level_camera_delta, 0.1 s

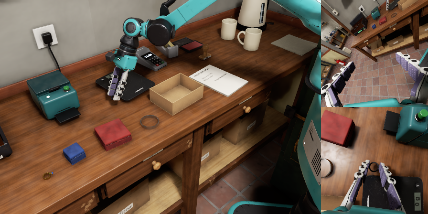R -188 617 882, -35 90 -28, -62 0 79, 30. L 262 432 168, -76 47 46, 64 41 65, 116. Camera 674, -1 62 79, 100 2 0

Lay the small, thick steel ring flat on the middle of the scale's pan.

R501492504500500500470 L499500500
